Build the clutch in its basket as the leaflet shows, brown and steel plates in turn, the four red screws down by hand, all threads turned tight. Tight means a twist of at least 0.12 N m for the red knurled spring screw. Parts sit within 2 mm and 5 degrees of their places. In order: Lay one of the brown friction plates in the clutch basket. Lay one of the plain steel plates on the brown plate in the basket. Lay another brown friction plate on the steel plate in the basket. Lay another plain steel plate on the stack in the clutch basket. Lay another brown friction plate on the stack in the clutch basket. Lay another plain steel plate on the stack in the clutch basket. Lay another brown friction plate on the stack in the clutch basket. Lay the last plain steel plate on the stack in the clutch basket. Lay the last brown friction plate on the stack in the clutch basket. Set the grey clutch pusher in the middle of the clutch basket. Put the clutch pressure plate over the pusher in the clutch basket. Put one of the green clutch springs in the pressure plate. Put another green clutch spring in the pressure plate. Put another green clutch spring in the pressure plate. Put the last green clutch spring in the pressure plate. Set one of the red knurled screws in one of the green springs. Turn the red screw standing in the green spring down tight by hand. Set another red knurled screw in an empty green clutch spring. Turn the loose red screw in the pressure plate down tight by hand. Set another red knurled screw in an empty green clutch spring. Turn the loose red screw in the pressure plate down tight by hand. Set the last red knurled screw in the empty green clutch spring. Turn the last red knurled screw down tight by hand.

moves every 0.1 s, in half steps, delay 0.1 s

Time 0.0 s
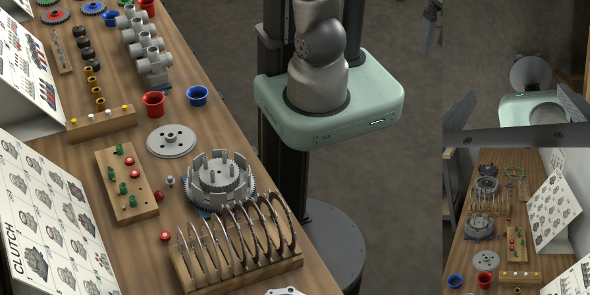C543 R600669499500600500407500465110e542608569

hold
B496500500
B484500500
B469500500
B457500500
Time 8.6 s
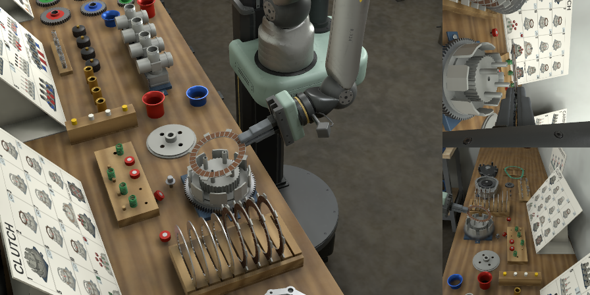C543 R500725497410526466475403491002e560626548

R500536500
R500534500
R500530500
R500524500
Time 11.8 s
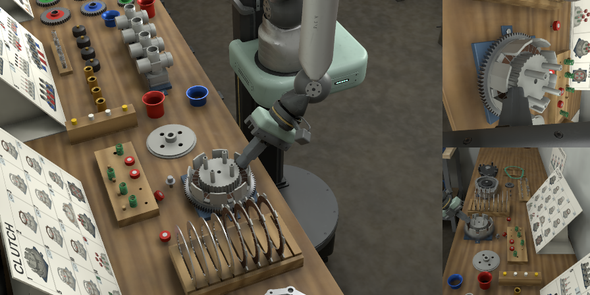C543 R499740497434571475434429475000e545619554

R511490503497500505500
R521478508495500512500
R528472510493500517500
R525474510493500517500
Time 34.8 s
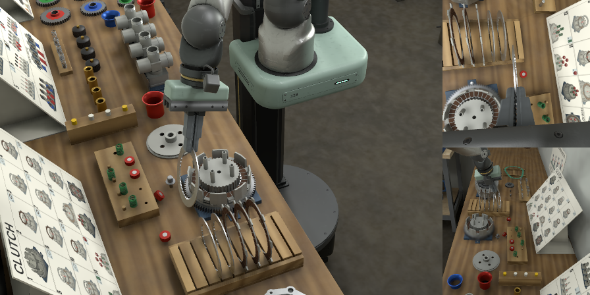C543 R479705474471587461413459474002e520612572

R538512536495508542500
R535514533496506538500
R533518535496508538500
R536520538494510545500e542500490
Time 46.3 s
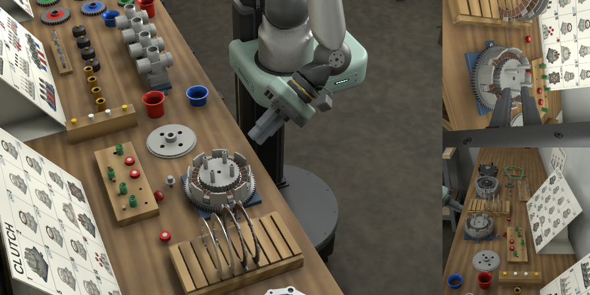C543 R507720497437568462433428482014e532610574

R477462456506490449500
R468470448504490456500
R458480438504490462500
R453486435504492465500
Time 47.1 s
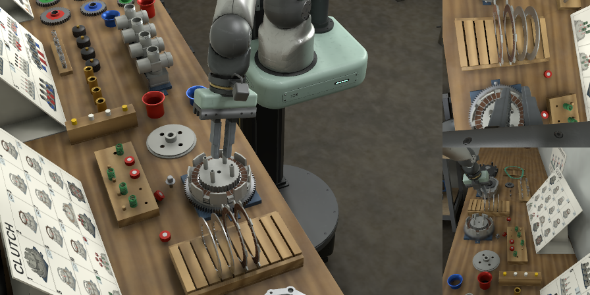C543 R485710467499593463406486468014e512614568

R463518416503492468500
R478538421501494480500
R491550430499498490500
R499544448
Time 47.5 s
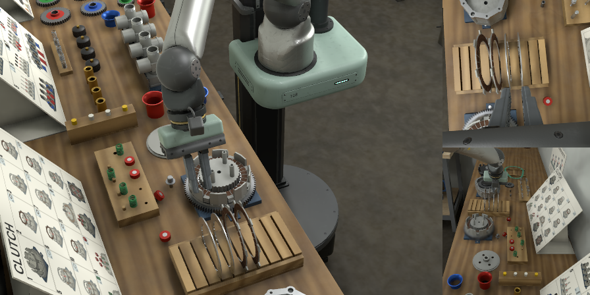C543 R481719450513593464406500465014e496627552

R498530467499500499500
R502512485
hold
hold
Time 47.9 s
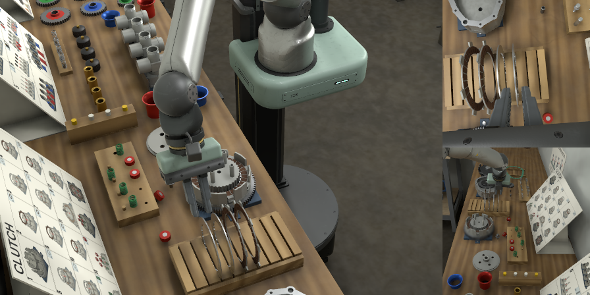C543 R481721447514592464406500465014e495631548

hold
R502512496
R503522492
R505526490
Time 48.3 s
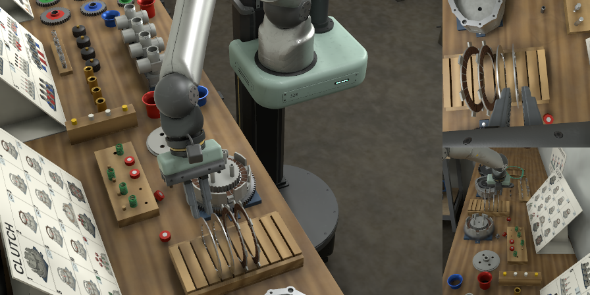C543 R481724446514592464406500465014e494632547

R505524490
R503514495
R501504499500500500486
hold
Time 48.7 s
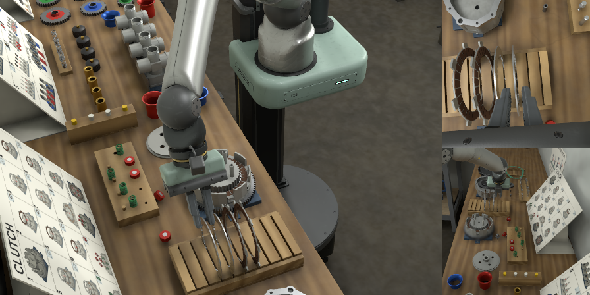C543 R482727445514592464406500465009e494633545

hold
hold
R500496500
R500480500
R498460504
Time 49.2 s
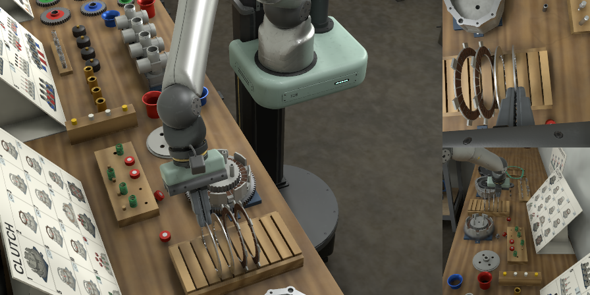C543 R482725445514592464406500465002e494633545

R492438521
R483424542
R476422567500500503500
R477434585499502508500
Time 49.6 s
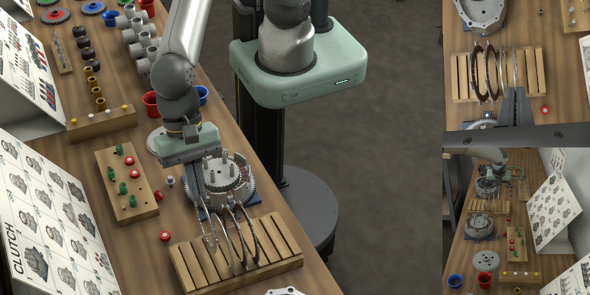C543 R478708456512592464406498465002e497624556

R495454590497506527500
R516474585496508547500
R530492567495508552500
R530506549494510548500
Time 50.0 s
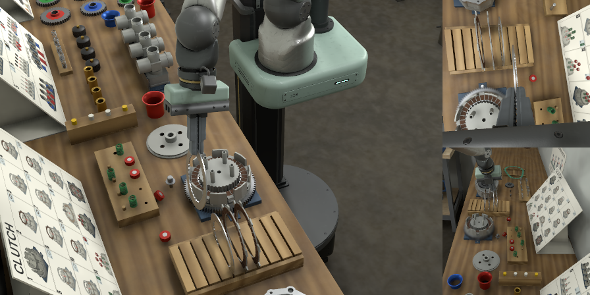C543 R481703472484591461409471470002e516612573

R530514540494510545500
R532516536496508544500
R531516534496508541500
R531518534496508544500e536498498
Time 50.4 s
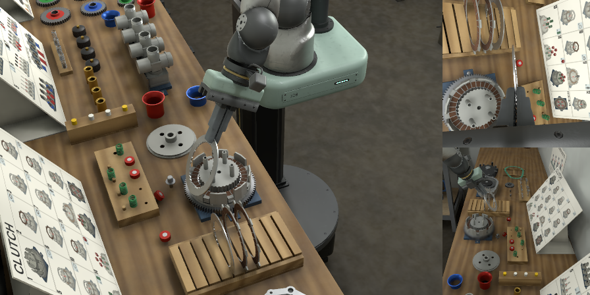C543 R487707481452578460422441478002e527609577

R533522540494510551500
R536526543492512558500
R531530544491512562500
R533532543491510562500
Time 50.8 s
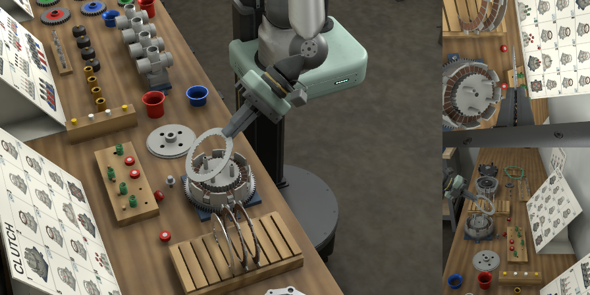C543 R494713491421549462452413487002e535612567

R528540537493508552500
R517544528495508539500
R506542516497506521500
R502534506
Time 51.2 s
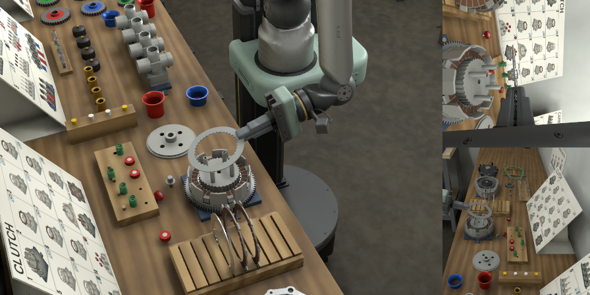C543 R499722497409521465480402492002e544624546

R500518503
R500504500500500500500
hold
hold
R500516500
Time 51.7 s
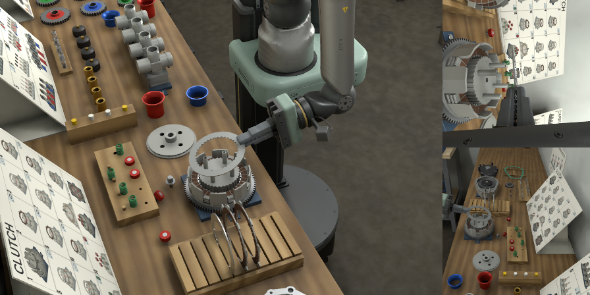C543 R499724497409521465480402493002e545625544

R500530500
R500534497501500501500
R500532500
R500530500
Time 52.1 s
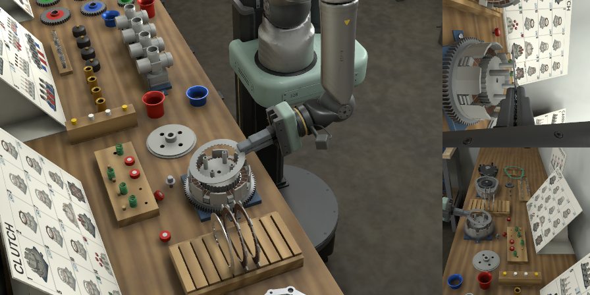C543 R499731497409521465481402492002e547631537

R500526500
R501522501
R501520501500500500510
R500512500500500500508
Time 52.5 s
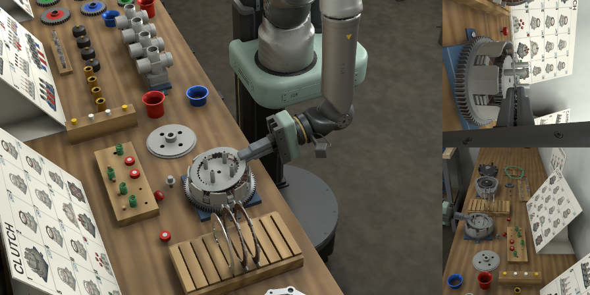C543 R499736497409521465481402492007e548635533

hold
hold
R501498501
R517496507
R532490512500500497500
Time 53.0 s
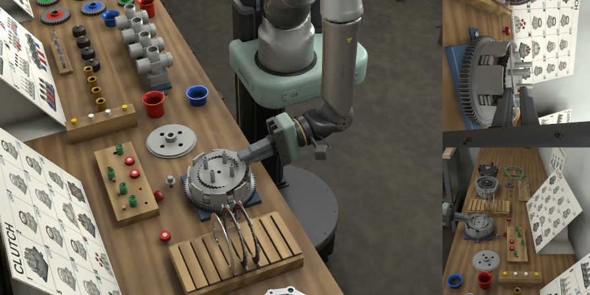C543 R499736497408521465481402492009e549635533

R531474507503496479500
R518460503504492459500
R508450501506490447500
R507448496509490441500
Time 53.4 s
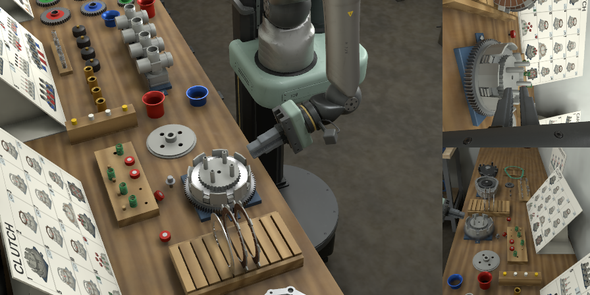C543 R505730498417541463460409489009e541618554

R505448493508490440500
R505450490508488442500
R502454487508488445505
R496462474504490453500
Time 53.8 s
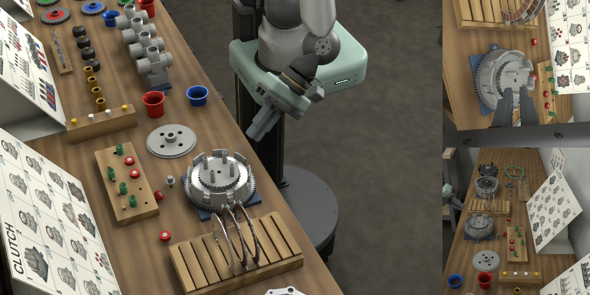C543 R506718497446575461426436479009e532608584

R491470460504492462500
R487474455506492465500
R484474455505492466500
R481476445505492463500
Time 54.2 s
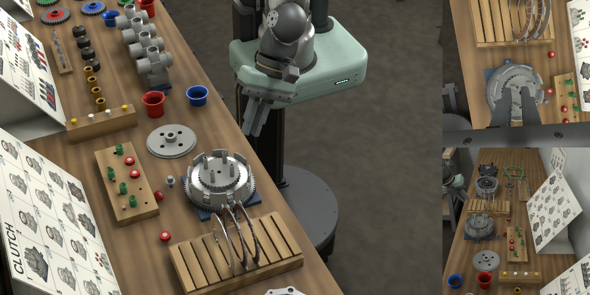C543 R503711488473588461412461473014e530608584

R478476434505492461500
R479476428504492462500e453518438
R483492421502492463500
R485512417503494468500
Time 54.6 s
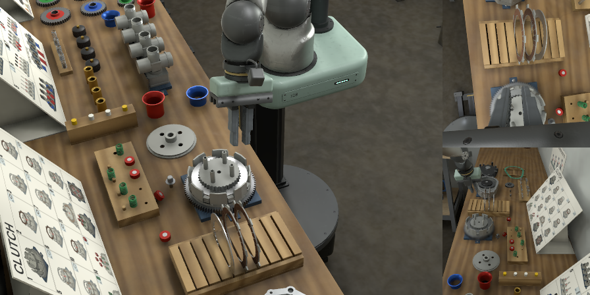C543 R498706473501593463406488467014e520612570

R496538420503496482500
R505556434
R509552452
R506536468
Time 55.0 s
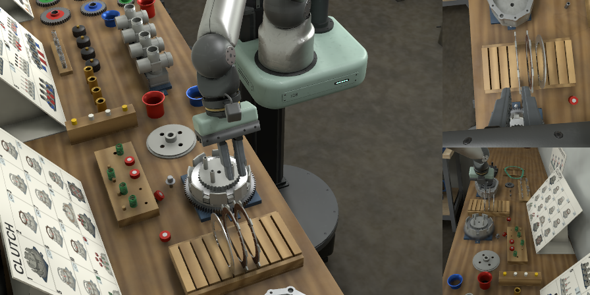C543 R498715457513593465406500465014e512620554

R502518485
hold
hold
hold
